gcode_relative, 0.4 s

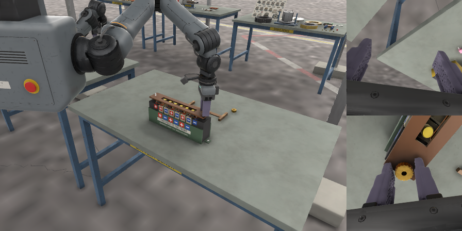R 170 -583 145, 0 0 -100, 98 18 0, 33. L 674 -11 268, 36 2 -93, -6 100 0, 94. Base. Camera -724 -546 660, 85 9 -52, 11 -99 1

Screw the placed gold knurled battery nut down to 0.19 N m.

T1 G91 G1 X0.0 Y0.0 Z0.0 A0.0 B0.0 C0.2 S0.0
